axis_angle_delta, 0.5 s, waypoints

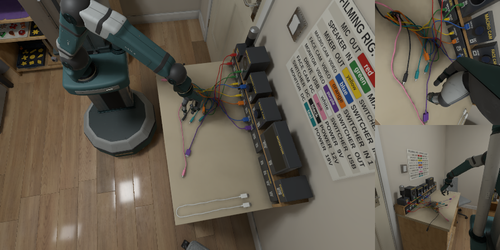R 373 460 126, 38 -26 -89, -13 93 -33, 11, tips 15 29 124, 15 65 126, 7 44 74. Base. Camera 777 345 996, -37 10 -92, 18 98 4

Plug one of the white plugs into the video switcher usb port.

position: -0.1 0.0 0.1; rotation: 0.28 -0.93 0.26 0.1; gripper: 1.0; thumb: 0.0 0.0 0.0; index: 0.0 0.0 0.0; middle: 0.0 0.0 0.0
base: 4.7 0.0 -0.2
